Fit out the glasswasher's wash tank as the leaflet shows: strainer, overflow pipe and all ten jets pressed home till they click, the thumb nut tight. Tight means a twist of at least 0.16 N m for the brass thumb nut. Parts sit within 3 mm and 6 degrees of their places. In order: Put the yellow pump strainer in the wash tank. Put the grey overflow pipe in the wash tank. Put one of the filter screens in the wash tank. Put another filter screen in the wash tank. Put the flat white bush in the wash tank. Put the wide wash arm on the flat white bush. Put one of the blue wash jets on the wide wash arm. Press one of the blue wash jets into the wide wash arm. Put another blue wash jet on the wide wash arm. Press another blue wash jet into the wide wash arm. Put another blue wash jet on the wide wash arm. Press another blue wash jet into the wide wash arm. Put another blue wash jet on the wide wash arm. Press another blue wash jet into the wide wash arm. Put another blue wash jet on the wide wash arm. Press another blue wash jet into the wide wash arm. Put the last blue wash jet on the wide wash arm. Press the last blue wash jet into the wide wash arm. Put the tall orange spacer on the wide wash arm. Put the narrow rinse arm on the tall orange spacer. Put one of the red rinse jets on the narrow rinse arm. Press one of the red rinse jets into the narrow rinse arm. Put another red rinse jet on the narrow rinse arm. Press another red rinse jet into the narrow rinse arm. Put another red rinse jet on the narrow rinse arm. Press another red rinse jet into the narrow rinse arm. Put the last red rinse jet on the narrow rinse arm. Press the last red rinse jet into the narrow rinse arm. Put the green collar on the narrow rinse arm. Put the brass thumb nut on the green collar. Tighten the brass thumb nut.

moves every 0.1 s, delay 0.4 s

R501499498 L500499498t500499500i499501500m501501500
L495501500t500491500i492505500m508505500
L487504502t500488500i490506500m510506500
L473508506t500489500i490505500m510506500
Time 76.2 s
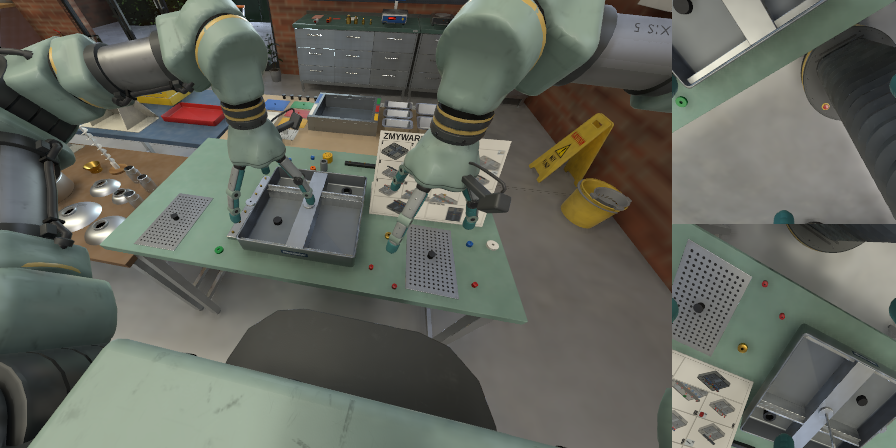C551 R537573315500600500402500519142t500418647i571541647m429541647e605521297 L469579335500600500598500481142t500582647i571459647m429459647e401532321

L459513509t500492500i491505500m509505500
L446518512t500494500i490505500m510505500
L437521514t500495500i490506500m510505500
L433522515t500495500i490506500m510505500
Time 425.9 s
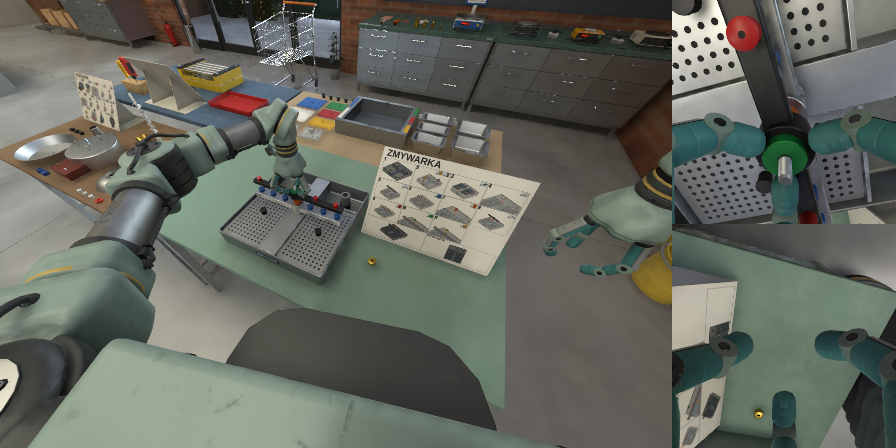C551 R615593309500600500435500424048t500468647i528516647m472516647e645540245 L468627387500600500518500598035t500527632i521488631m479488631e422565333

L499500498
Lm499499502
Lm502501499
Lm503502499
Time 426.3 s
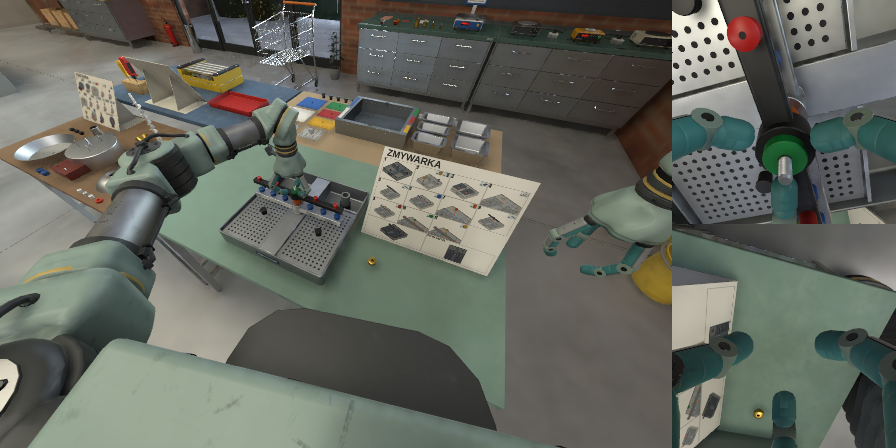C551 R615593309500600500435500424048t500468647i528516647m472516647e645540245 L468627387500600500518500598039t500527632i524486633m476486632e422565333

hold
hold
L500488498t500502500i502499500m499500500
L503479496
L515474488500498499500
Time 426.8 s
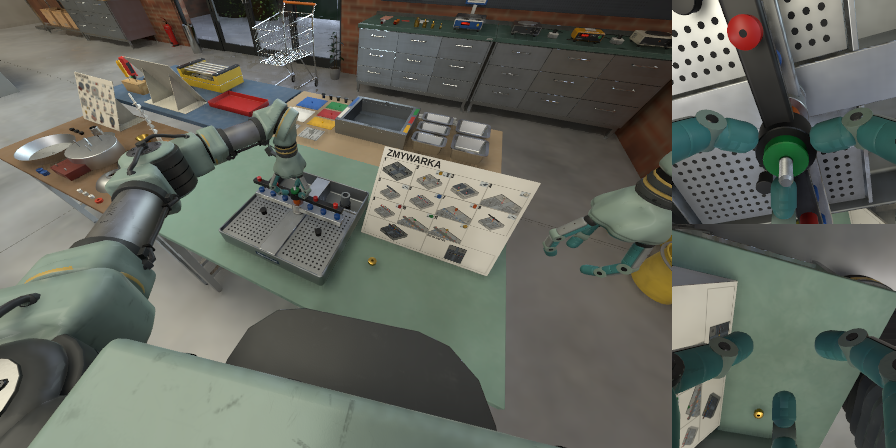C551 R615593309500600500435500424048t500468647i528516647m472516647e645540245 L468627387500600500518500598038t500527632i523487633m477486633e422565333

L530476477500496499500
L546484466500494500500e518502505
L557490459500493500500
L562495456500493500500
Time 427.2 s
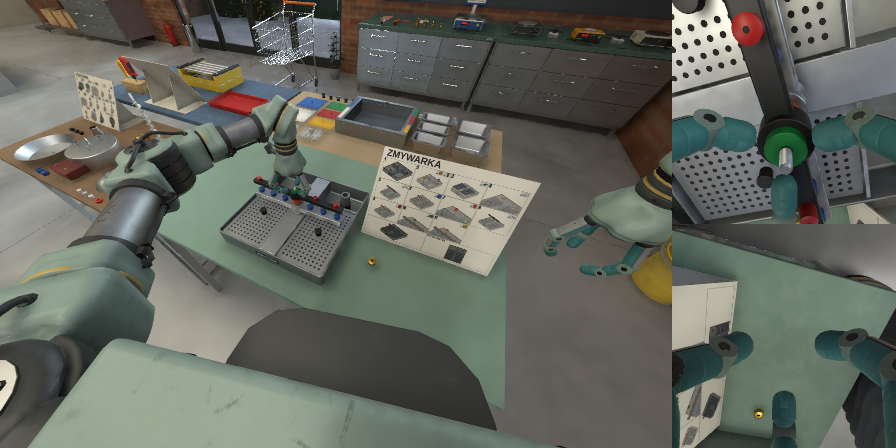C551 R615593309500600500435500424048t500468647i528516647m472516647e645540245 L469623386500600500518500598041t500529632i524486633m476486633e421563333

L565498454500493500500
L565500454500492500500
L564503454500492500500
L560515456500493499500
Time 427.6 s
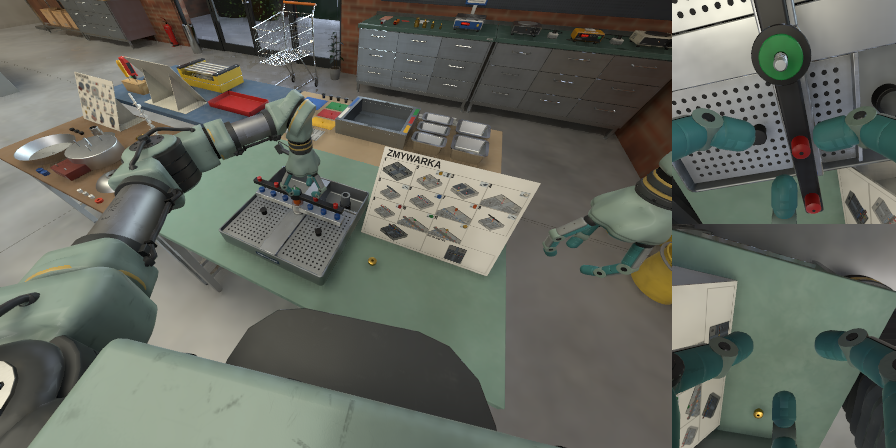C551 R615593309500600500435500424048t500468647i528516647m472516647e645540245 L484619376500600500512500599041t500529632i525486633m476486633e426564335

L556529459500493499500
L550543462499494499500
L546551466500494500500e542535493
L543554469500495500500e540530492
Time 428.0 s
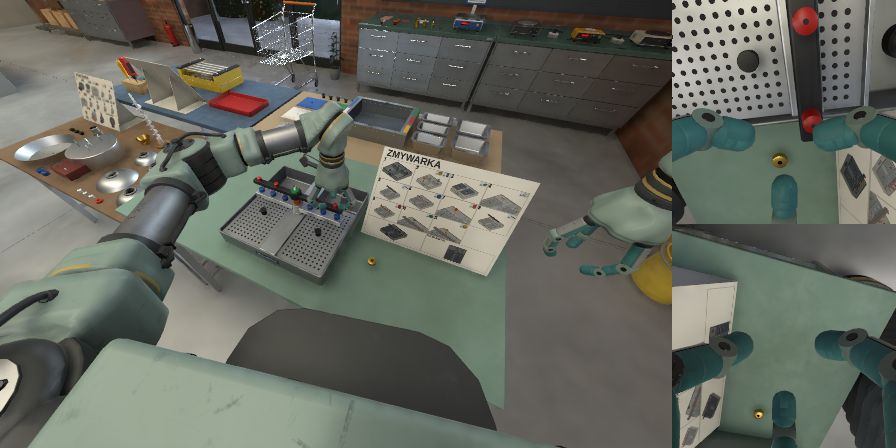C551 R615593309500600500434500424048t500468647i528516647m472516647e645540245 L504620363500600501504499600041t500529632i525486633m476486633e438567337

L540553470500495500500e538526491
L534548474500496499500
L528542478500497499500
L520532484
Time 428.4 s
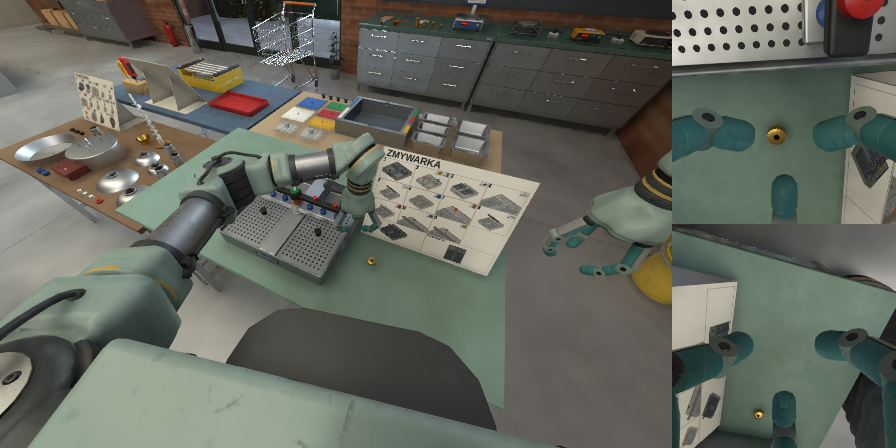C551 R614593309500600500435500424048t500468647i528516647m472516647e644540245 L521637351500600500497500600041t500529632i525486633m475486633e450577335

L514523489500498499500
L507513494
L503507496
hold
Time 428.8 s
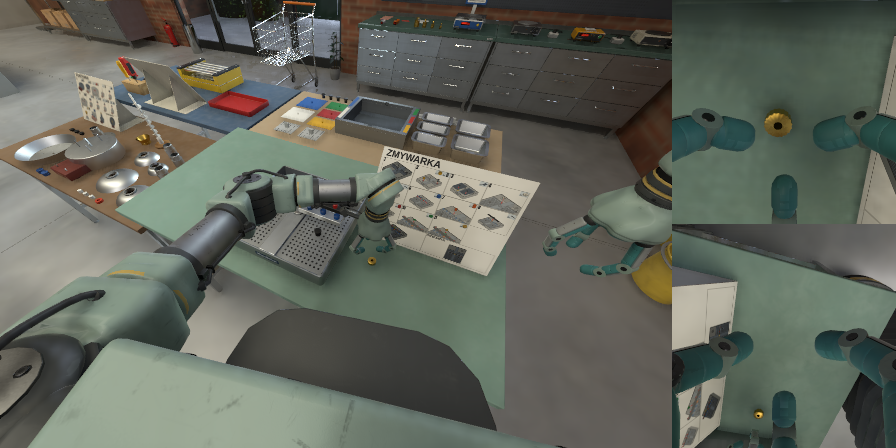C551 R614593309500600500434500424048t500468647i528516647m472516647e644540245 L529648345500600500494500600041t500529632i525486633m475486633e459584332

hold
hold
hold
L498503498
